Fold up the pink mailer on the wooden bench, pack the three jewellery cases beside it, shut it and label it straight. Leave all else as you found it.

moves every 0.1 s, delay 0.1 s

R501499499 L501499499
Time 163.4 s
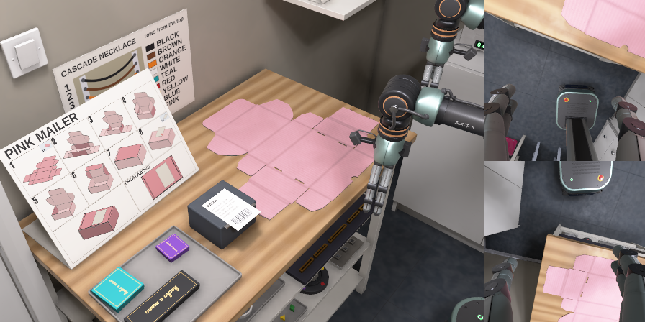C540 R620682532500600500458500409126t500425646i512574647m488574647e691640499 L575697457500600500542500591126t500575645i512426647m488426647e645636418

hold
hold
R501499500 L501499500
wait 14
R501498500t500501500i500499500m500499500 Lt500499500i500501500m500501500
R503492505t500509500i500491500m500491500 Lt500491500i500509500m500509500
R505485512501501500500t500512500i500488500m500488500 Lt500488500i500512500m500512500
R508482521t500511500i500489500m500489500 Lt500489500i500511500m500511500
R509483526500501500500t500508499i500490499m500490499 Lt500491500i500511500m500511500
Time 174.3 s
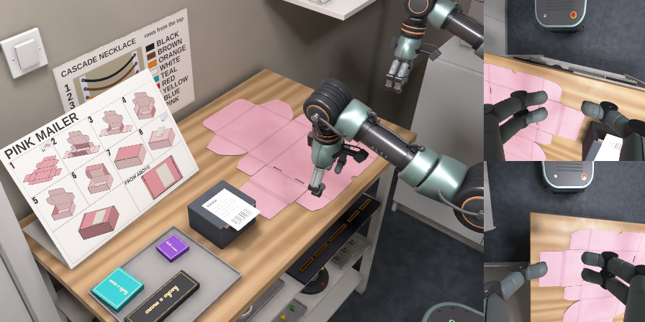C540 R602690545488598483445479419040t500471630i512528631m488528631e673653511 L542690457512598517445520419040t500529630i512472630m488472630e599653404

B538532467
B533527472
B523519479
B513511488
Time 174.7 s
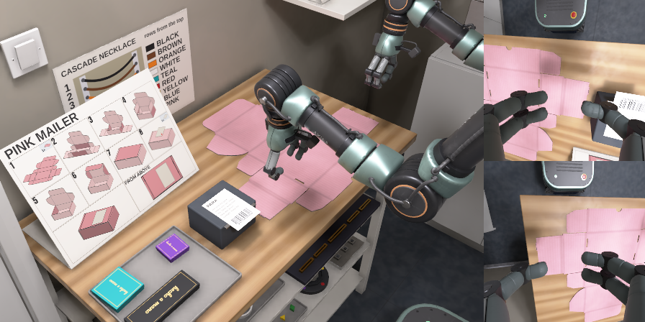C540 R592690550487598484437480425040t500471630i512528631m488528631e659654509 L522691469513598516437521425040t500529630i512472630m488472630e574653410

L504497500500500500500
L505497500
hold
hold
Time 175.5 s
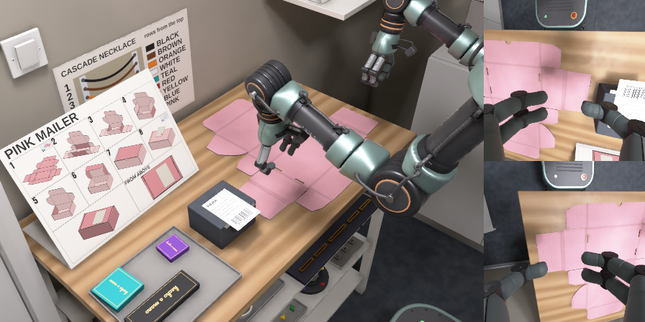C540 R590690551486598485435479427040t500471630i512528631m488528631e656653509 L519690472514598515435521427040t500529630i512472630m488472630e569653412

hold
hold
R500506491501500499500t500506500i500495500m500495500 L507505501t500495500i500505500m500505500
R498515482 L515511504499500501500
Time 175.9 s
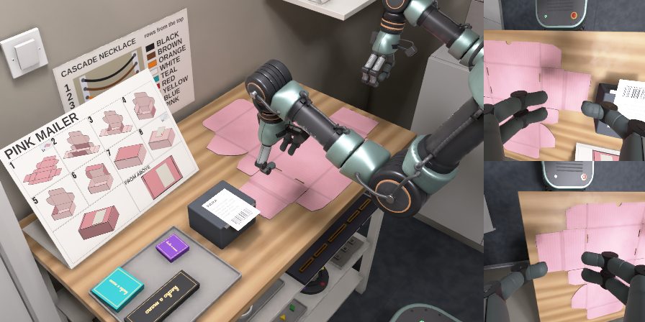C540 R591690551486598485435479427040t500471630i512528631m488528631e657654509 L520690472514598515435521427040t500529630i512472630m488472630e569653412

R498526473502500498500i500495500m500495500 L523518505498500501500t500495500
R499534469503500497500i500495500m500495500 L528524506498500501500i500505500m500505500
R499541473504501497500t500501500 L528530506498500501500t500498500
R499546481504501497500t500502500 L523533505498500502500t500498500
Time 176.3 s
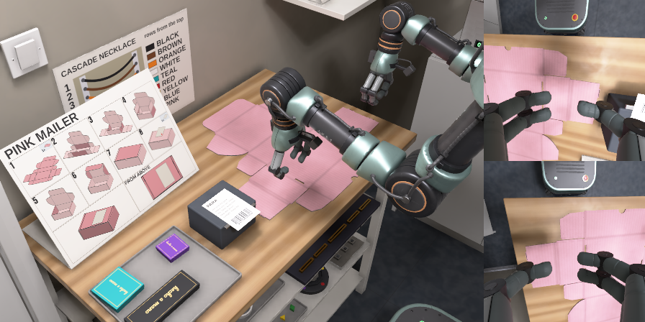C540 R590703540490599488434484426028t500477630i512522631m488522631e655657493 L530700474513598513435518426029t500524630i512478630m488478630e583656415

R499549491t500499499 L515537504498501502500t500501499i500501500m500501500
R500548497t500503498i500496499m500496499 L508539502498501501500t500497498i500504499m500504499
R501536501t500500499i500499500m500499500 L503540501t500500499i500501500m500501500
R501524500t500504499i500497499m500497499 L501538500t500496499i500503499m500503499
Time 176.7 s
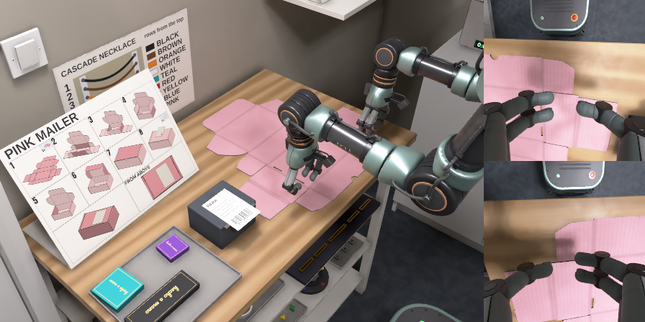C540 R589722536492599490434488426025t500477629i512520631m488520631e655657491 L536714476511599510434515426026t500523629i512480630m488480630e587656416

R500514499t500500501i500501500m500501500 L501530498t500499501i500499501m500498501
R500507499 L501519498
R501502499t500499501 L500511499i500498501m500498501
L500507500
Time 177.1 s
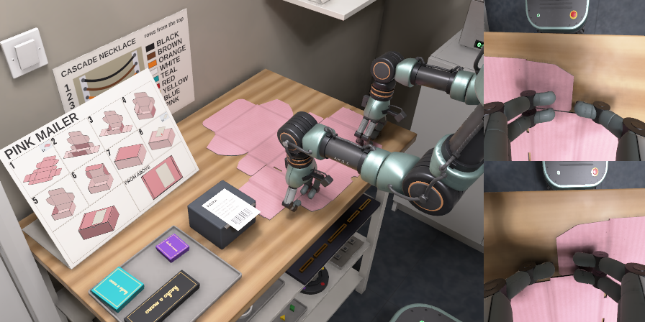C540 R589730536492599491434488426022t500480628i512519630m488519630e654657492 L536728476511599509434514426022t500521629i512481630m488481630e586656416

hold
Rt500498502 Lt500501501
hold
hold
R500500497 L502500501501500501500t500502502
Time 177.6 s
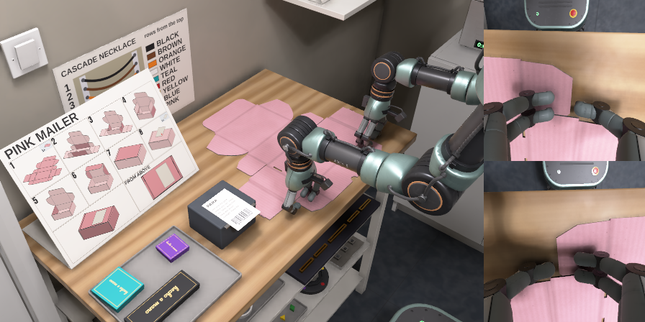C540 R589730536492599491434488426023t500480628i512519630m488519630e654657492 L536730476511599509434514426023t500520628i512480631m488480631e585656416

R499499496t500497503 L502499502
R498500495 L504499503501500501500t500502502
R497500494 L505500504t500501502
R497501494 L505500504
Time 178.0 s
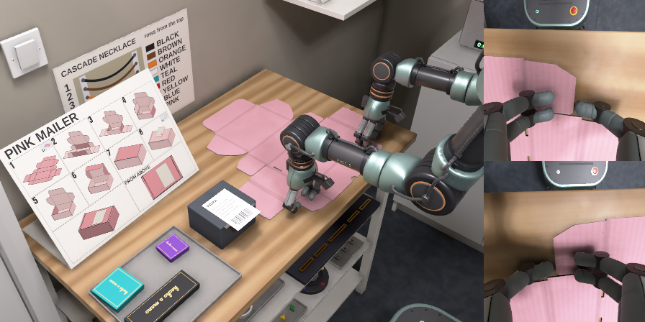C540 R589729535492599491434488426025t500478630i512519630m488519630e654657491 L536729477509599511434514426024t500522629i512480631m488480631e587656416

R498501495t500500501 L504500503
R499500496499500501500 L503500501501500499500
R499500497498500502500 L502499501502500498500
R500498498496500503500t500503500 L502498500503500497500
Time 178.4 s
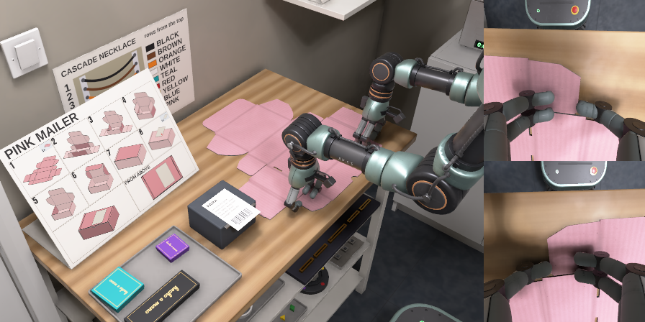C540 R588729534491599491434487426026t500476631i512519630m488519630e653657490 L537729478509599511434515426026t500523630i512480631m488480631e588656417

R500496498494500504500 L502496500505500495500t500498500
R500494498493500506500t500504499 L501494500507500493500t500497499
R500492498491500508500t500505498 L501493500508500492500
R500491498489500510500 L502491500510500490500t500495498
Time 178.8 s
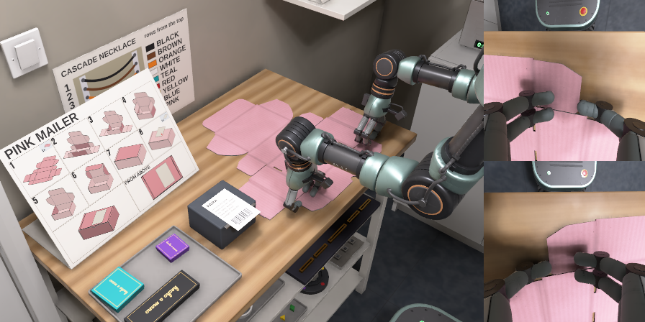C540 R588728534484597483435477428027t500476632i512519630m488519630e656657493 L537728478517597519435525428027t500525632i512480631m488480631e585657414

R500489498488500510500t500506497 L502489500511500489500t500494497
R498488497490500508500t500507497 L503488502509500492500t500493497
R497488495494500504500t500507497 L504488504504500496500t500493497
R495488494t500507497 L506488505t500493497
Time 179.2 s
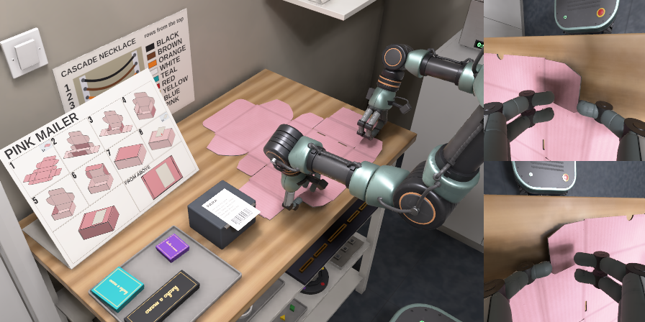C540 R588723534474592470438460432026t500476631i512519630m488519630e661657499 L537723478528591530439541432027t500524630i512480631m488480631e580657409

R495489493498500501500t500507497 L506490505t500493497
L505495504500500499500
Rt500505499 Lt500495499
Lt500497501
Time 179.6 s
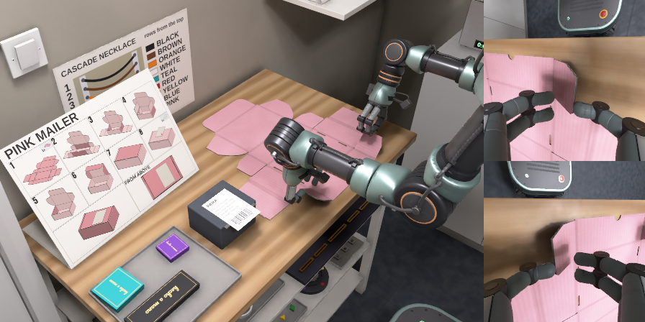C540 R587720533473591468438458433021t500481627i512519630m488519630e661657499 L538720479529591530440542432022t500519627i512480631m488480631e580657409

Rt500502501 Lt500498502
Rt500501502 Lt500500503
R497498496t500500503 L504499503
R496495494t500499503 L506496505t500501503
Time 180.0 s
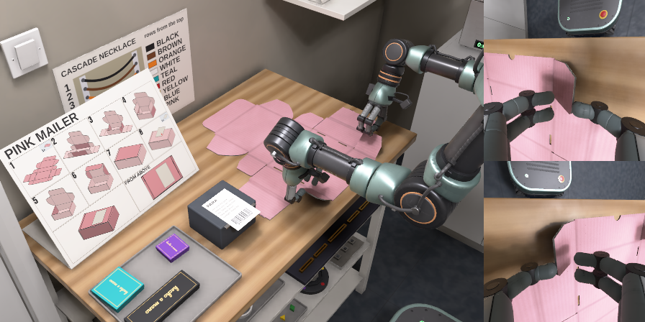C540 R587720533473591468438458433020t500482627i512519630m488519630e661657499 L538720479529591530440542432021t500518627i512480631m488480631e580657409

R494493492498500500500t500498504 L507494507t500501503
R493492491 L509492508500500498500t500502503
R492492490t500498504 L510492509t500502503
R491492488 L511492510501500498500t500502503
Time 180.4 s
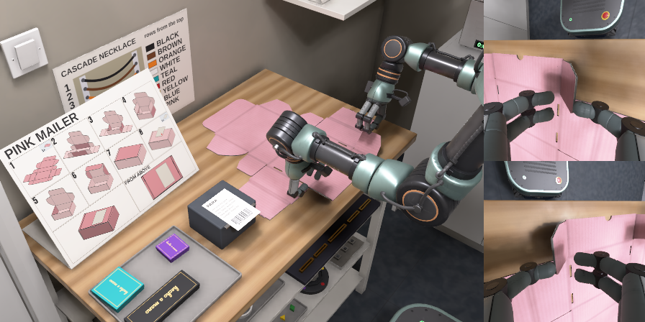C540 R585716531473591467438458434022t500481629i512519630m488519630e660657498 L540716481530591530440542432022t500519628i512480631m488480631e581657410

R490493487498499500500t500498503 L511494511
R489495486t500497503 L512496512t500503503
R487498484498500503500 L514498514503500498500t500503504
R485502482497500508500t500496503 L516502516507500497500t500504504
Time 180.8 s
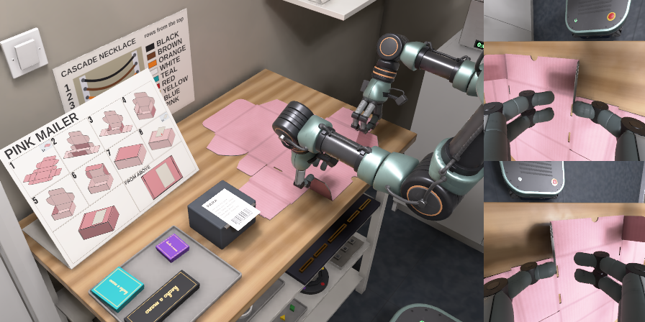C540 R580713526473590466439456434021t500481629i512519630m488519630e657657495 L544713486531590532441544432021t500519628i512480631m488480631e584656414

R485506481495500511500t500495504 L518506517510500496500t500505504
R485508481493500512500t500495503 L517508517512500495500t500505503
R487508482492499512500 L515508516514501494500
R489509484492499513500t500499500 L514510512514501494500t500501500
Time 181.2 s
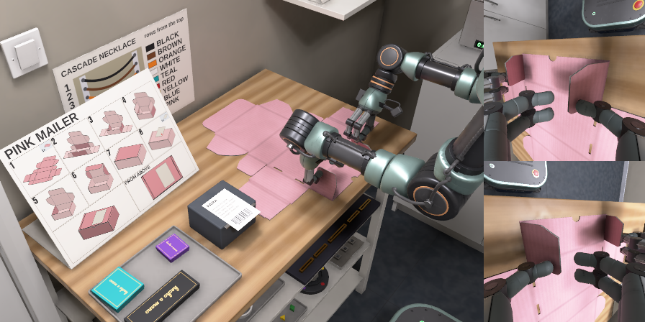C540 R572716517458580457448440439026t500476632i512519630m488519630e657658491 L552716495538580547445560442026t500523632i512480631m488480631e588657414

R493509489493499512500 L510509508513501495500t500500499
R496508493494499511500t500501499 L507507504512501495500
R497505496496500509500 L504505503509500496500t500499498
R498504497498500505500t500502498 L503505503505500498500t500499498
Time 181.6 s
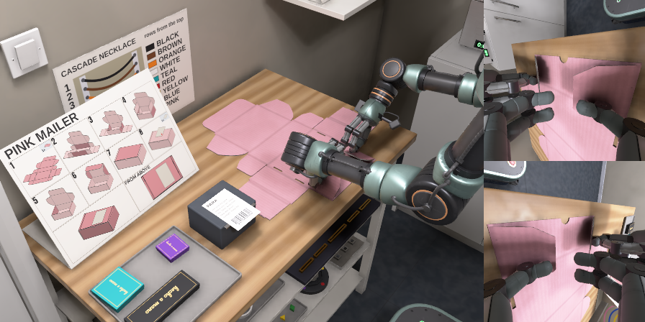C540 R570719514447569451459428444026t500477631i512519630m488519630e659658493 L555719498544569558449572453026t500523631i512480631m488480631e586657412

R498505496499500502500 L504504503t500498498
R497505495 L505504503
R498503496t500501499 L504504502
R499504496 L503504501t500499500
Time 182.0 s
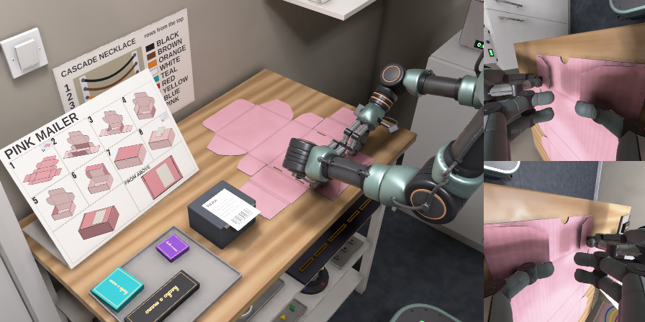C540 R568721513445567450461426445023t500479629i512519630m488519630e659657493 L557721499544567560449574455024t500521629i512480631m488480631e586657412

R501501498500500497500 L501501500498500500500
R503495502502501494500 L499496497494499502500
R508488508505501491500t500499501 L493488491490499504500t500501501
R514483514507501488500t500499501 L487482485487499505500t500502501
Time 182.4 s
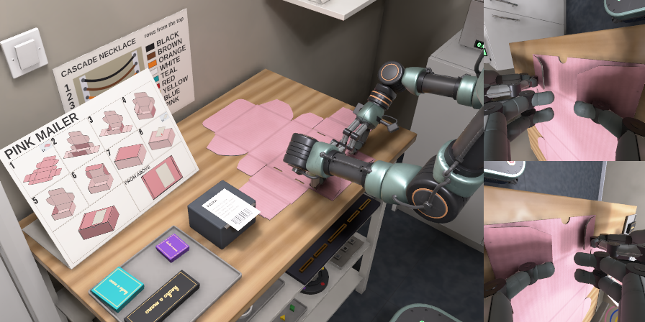C540 R570719514450573453455432442023t500480629i512519630m488519630e658658491 L555719498541574554447567449023t500520629i512480631m488480631e588657413

R518485519508501486500 L483485480485499506500
R520492522509500485500 L480492478485500507500t500501501
R516501517509500489500 L484501482489500508500
R510508508509500496500 L493509489495500509500
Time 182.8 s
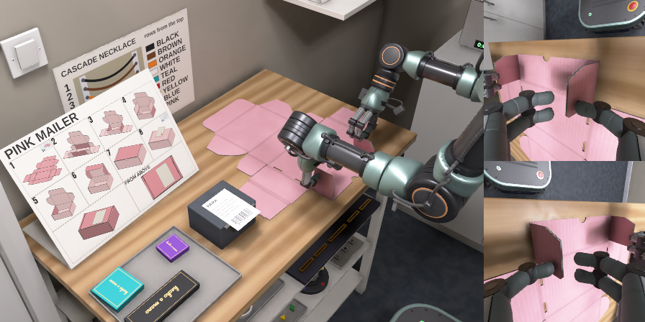C540 R578716523466587464443450435024t500479630i512519630m488519630e658657492 L547716489532587538441550436024t500522630i512480631m488480631e587657413

R507511502509500500500 L499511493498500509500
R507511501510501500500 L501511493499500510500
R505508500507501500500 L501507495500499507500
L500503498500499503500
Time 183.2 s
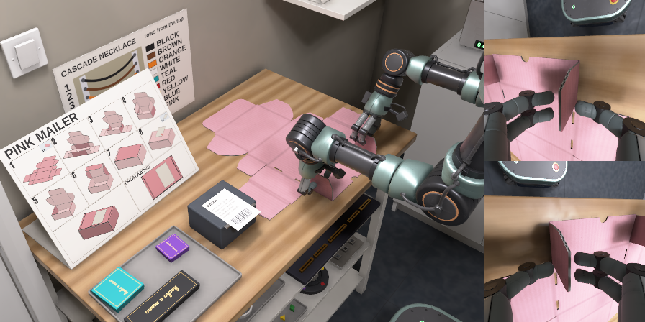C540 R580721524466591476442459430024t500479630i512519630m488519630e660658487 L546721486521591537436541435024t500522630i512480631m488480631e592658411

hold
hold
hold
hold
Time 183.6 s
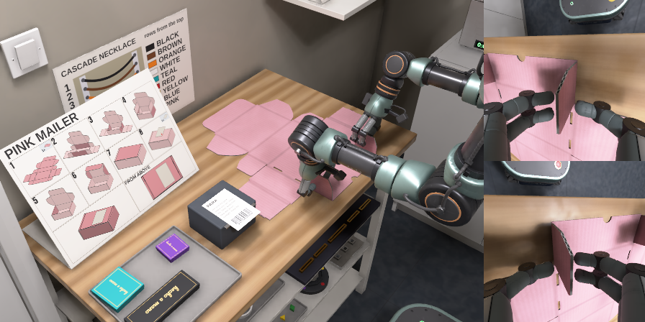C540 R580721524466591476442459430024t500479630i512519630m488519630e660658487 L546721487520591537436541435024t500522630i512480631m488480631e592658411

hold
L502499499
hold
hold
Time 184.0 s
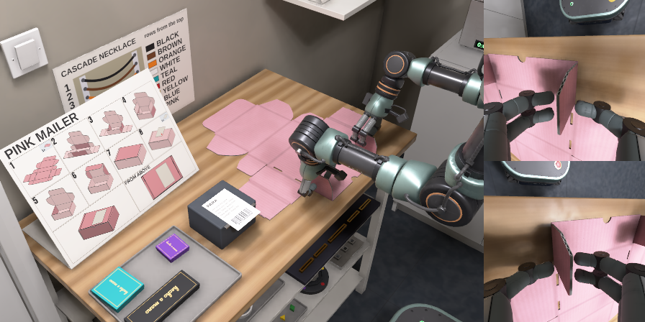C540 R580721524466591476442459430024t500479630i512519630m488519630e660658487 L546721486520591537436541435024t500522630i512480631m488480631e593658411

Rt500502500i500499500m500499500 L500499499t500498500i500502500m500502500
R501500500501499500500t500505500i500495500m500495500 Lt500494500i500505500m500505500
Rt500505500 L500500498
R501499500t500504500i500495500m500495500 Li500505500m500505500
Rt500503500i500495500m500495500 L500499499t500497500i500505500m500505500
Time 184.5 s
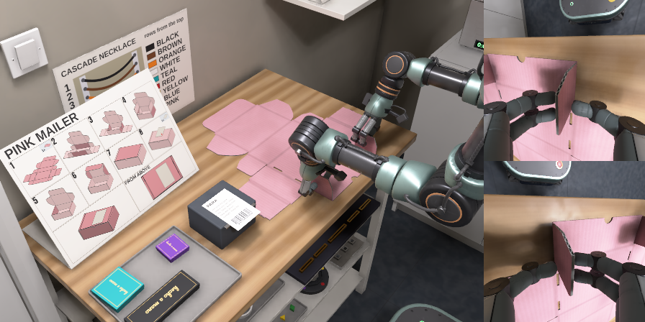C540 R580721524466591476442460429014t500484630i512515630m488515630e660658487 L546721486520591537436541435014t500516630i512485631m488485631e592658411

R501499501t500503500i500495500m500495500 L500499499t500497500i500505500m500505500
Rt500503500i500495500m500495500 Lt500497499i500505500m500505500
R502500499t500504500i500495500m500495500 L500500498t500496499i500505500m500505500
R505500495t500504500i500495500m500495500 L504499494t500496500i500505500m500505500
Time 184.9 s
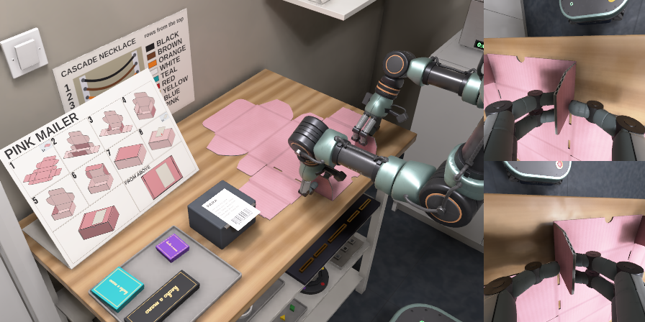C540 R580721525466591476442460429007t500486630i512510630m488510630e660658487 L546721486520591537436541435007t500513630i512490631m488490631e592658411

R509499490t500504499i500495500m500495500 L509499490t500496500i500505500m500505500
R515499484t500500499i500498500m500498500 L515499484t500496500i500504500m500504500
R518499480t500502498i500499499m500499499 L519499480t500499498i500502498m500501498
R516499482t500505496i500497497m500498497 L518500482t500496496i500503497m500503497
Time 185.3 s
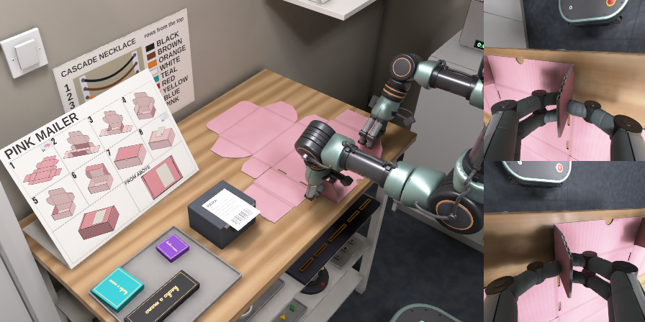C540 R585721520466591477442460429002t500488630i512507631m488507631e664659483 L550721481520591537436541435001t500511631i512493632m488493632e596659407

R512499487t500507496i500496497m500497497 L513500487t500494495i500505496m500504496
R506500494500499500500 L506499494t500494496i500504497m500504498
R501500498m500496498 Li500505498
hold
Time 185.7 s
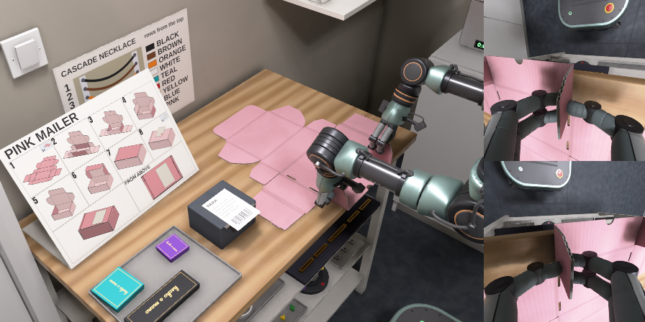C540 R589721516466591476443460428001t500489629i512507630m488507630e668659477 L555721476520591537436541435000t500511629i512493630m488493630e602659402

Lm500504498
B501499500
B504491499
B508478497
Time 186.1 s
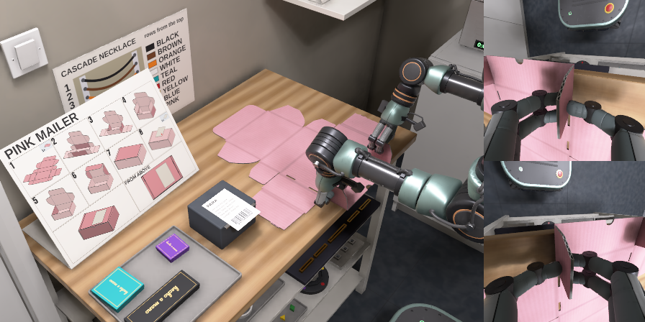C540 R589721516466591477443460428001t500489629i512507630m488507630e668659477 L554721477520591537436541435000t500511629i512493631m488493630e602659403

B512468495
B513467495
B510476497
hold
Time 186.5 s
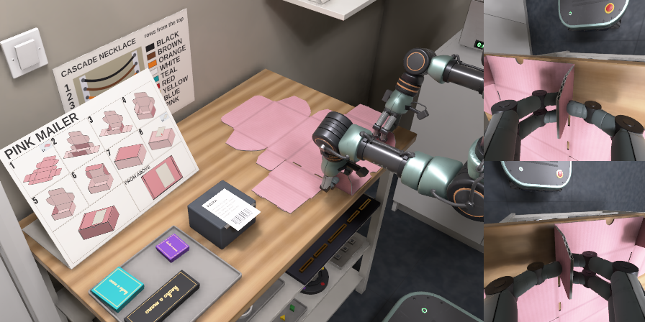C540 R595722530466591477442460429001t500489629i512507630m488507630e673659489 L560721492520591536435540435001t500511629i512493631m488493630e606659415

L498499493501500500500
hold
hold
hold
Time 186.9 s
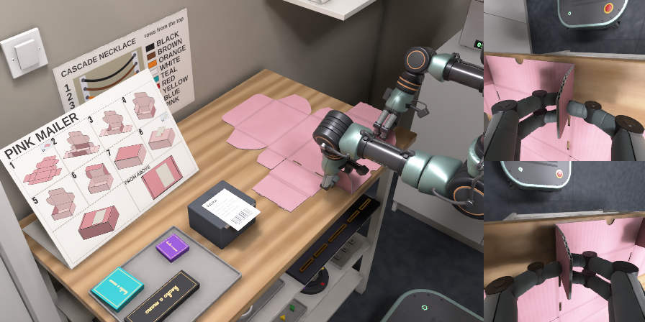C540 R595721529466591477442461429001t500489629i512507630m488507630e674659491 L559721490520591537435541436001t500511629i512494631m488493630e607659417

hold
hold
hold
hold
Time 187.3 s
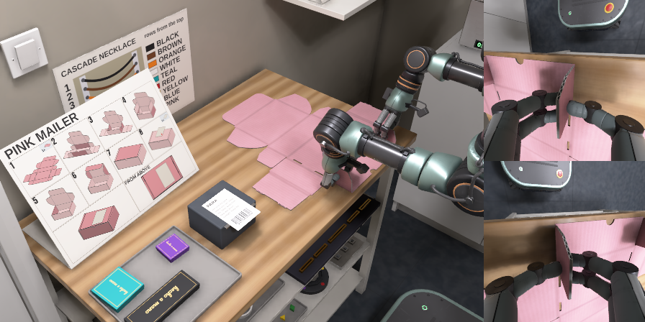C540 R595722531466591477442460429001t500489629i512507630m488507630e674659491 L560721492520591536435540435001t500511629i512494631m488493630e607659417

L501499498
Rt500504498i500497498m500498499 L501499499t500496498i500503498m500503499
R501499501t500501500i500499500m500499500 Lt500499500i500501500m500501500
Rt500499500i500501500m500501500 Lt500501500i500499500m500499500
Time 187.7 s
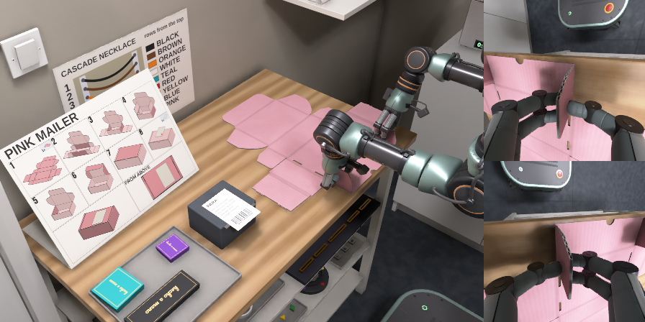C540 R595721530466591477442460429001t500489629i512507630m488507630e674659491 L560721491520591536435540435001t500511629i512493631m488493631e607659417

Rt500497500i500503500m500503500 L500499500t500503500i500497500m500497500
Rt500496500i500504500m500504500 Lt500504500i500496500m500496500
Rt500493500i500508500m500508500 Lt500507500i500491500m500492500
Rt500492500i500510500m500511500 Lt500508500i500489500m500489500
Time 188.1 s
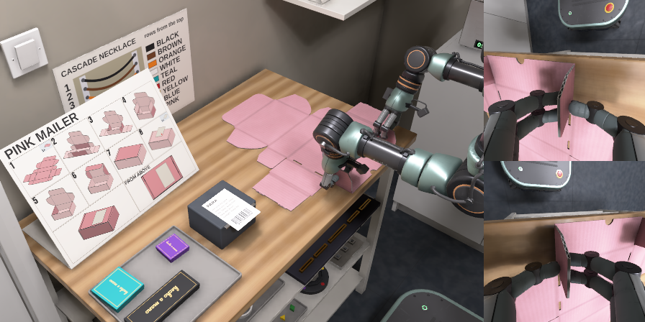C540 R595721530466591477442460429007t500486629i512510630m488510630e674659491 L560721492520591537435540435007t500515630i512490631m488490631e607659417

Rt500494500i500509500 Lt500506500
Lt500503500
hold
hold
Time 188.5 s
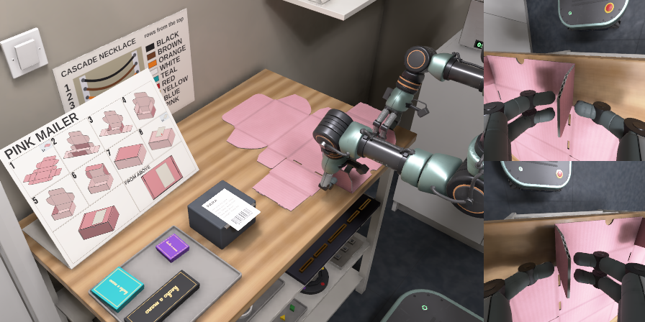C540 R595721531466591477442460429024t500479629i512520630m488520630e674659491 L560721492520591537435540435024t500521629i512481631m488480631e607659417

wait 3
R497499502 L498499502
R490497508501500500500 L492497509500500501500
R481496516503501500500 L483496518500500502500
R473496526504501500500 L472497525500500503500
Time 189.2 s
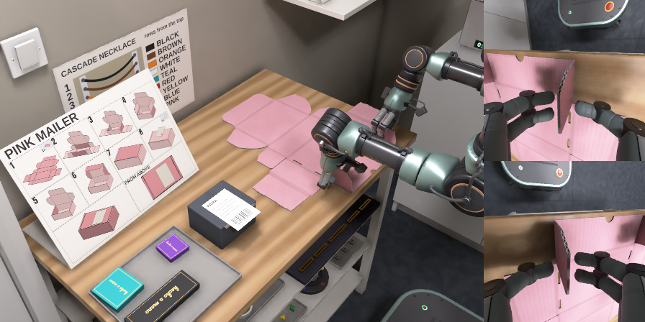C540 R593721532466591477442460429024t500478630i512520630m488520630e672659493 L558721493520591537435540435024t500521630i512480631m488480631e605659419

R470497534504501499500 L463498527499500505500
R473499539506501497500 L458499523496499506500
R477501542507501495500 L456500518494499507500
R481503543508501494500 L455503515493498507500
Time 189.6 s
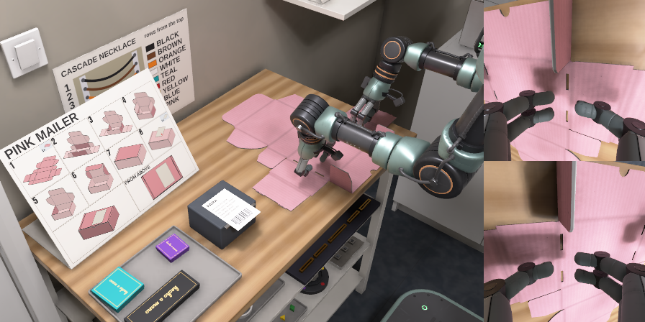C540 R581720546468593484440467427024t500478630i512520630m488520630e660657504 L543720504514593534433534434024t500521630i512480631m488480631e592657429

R485505540507502493500 L459506512492498506500
R488507533504501491500 L465507510491499504500
R490508528502501490500 L471508508490499501500
R493508522501501491500 L478509506491499500500
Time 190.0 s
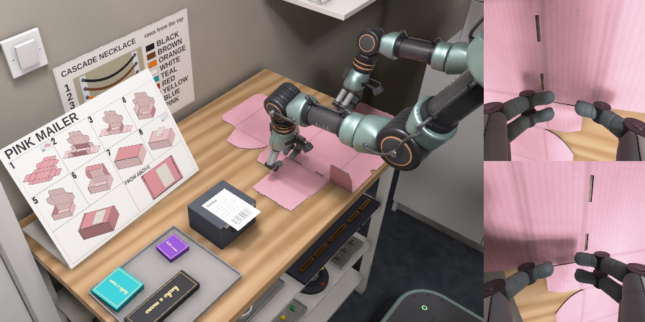C540 R574724565480598492436481426024t500478630i512520630m488520630e643646522 L523724510506598521432519429024t500521630i512480631m488480631e572646445

R495508515500501492500 L484508504492500499500
R498505508500500494500 L492505501495500499500
L498500498498500500500
R502499498 L502499497
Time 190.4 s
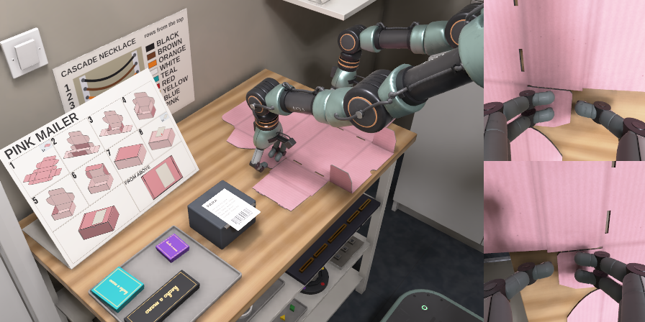C540 R571727572490599493433488426024t500478630i512520630m488520630e635638530 L517727512507599511433513427024t500521630i512480631m488480631e563636452

hold
hold
R502503498499501500500 L503502499499499499500
R502506498498501499500 L503506498
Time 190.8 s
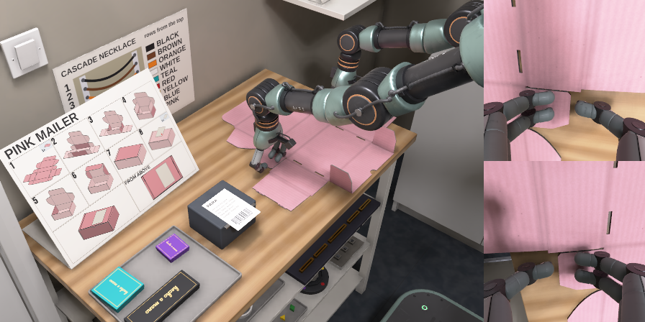C540 R572727571491599493433488426024t500478630i512520630m488520630e635637531 L517727512507599511432513427024t500521630i512480631m488480631e563636453

R502504498 L503504498499500499500
R501500498 L503501499500500499500
R501500496
R500499495 L504499500
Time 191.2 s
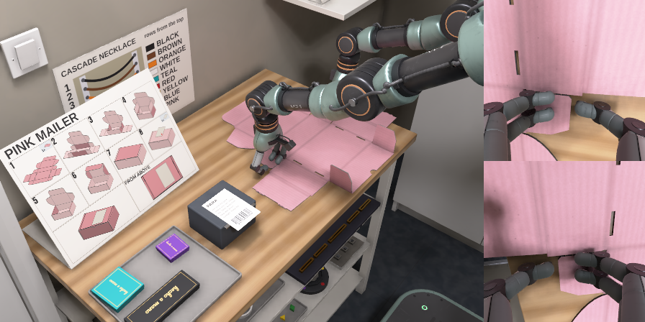C540 R572730571492599491433488427024t500479629i512520630m488520630e633634533 L517730512509599509433513427024t500521629i512480631m488480631e560632455

R498499495m500500501 L505499501501500499500
R498499495 L506499502
R498499495t500500501 L505499502
R499499495 L505499501
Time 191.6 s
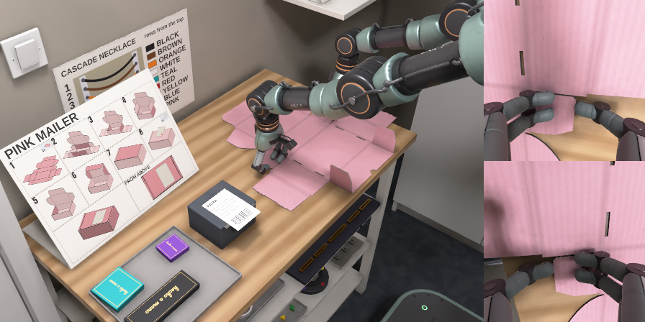C540 R571730570492599491433488427024t500479629i512520630m488520631e632634532 L518729513509599510433514427024t500521629i512480631m488480631e560632456

R499499495499500501500 L505498501t500500501
R500498496498500502500 L504498500501500499500t500499501
R500497496496500503500t500503500 L504497500503500497500t500498500
R501495497495500505500 L503495499505500496500t500497500
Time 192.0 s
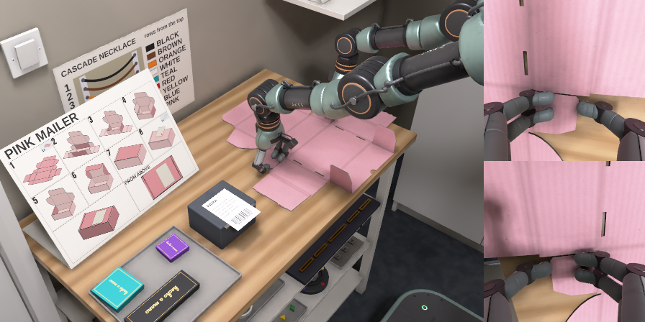C540 R570729569491599491433487427026t500477630i512520630m488520631e632634532 L519729513510599511434514427026t500524630i512480631m488480631e560632456

R501493497494500507500t500504499 L503493499507500495500t500496499
R501491497492500509500t500505498 L503491499509500494500t500495499
R500489497490500512500 L503490499512501492500t500494498
R500489497490499513500t500506498 L504489500514501491500
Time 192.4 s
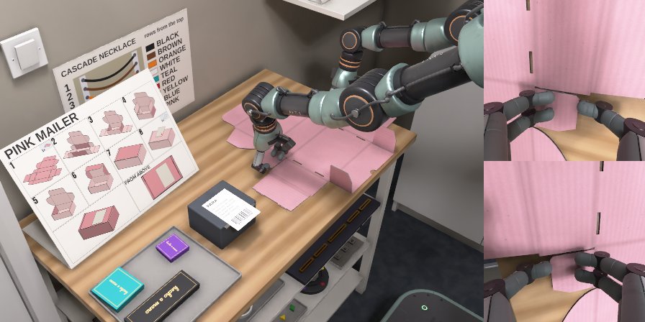C540 R570727569482597482434475429027t500476631i512520630m488520631e637638533 L519727513516597519435525428027t500524631i512480631m488480631e561637450

R499488496493499510500 L504488502511500493500t500493497
R497488494496500507500t500507497 L505488504507500497500
R496488493499500505500 L507488505505501500500t500493497
R496489492501500504500t500507497 L508489505504500501500t500493497
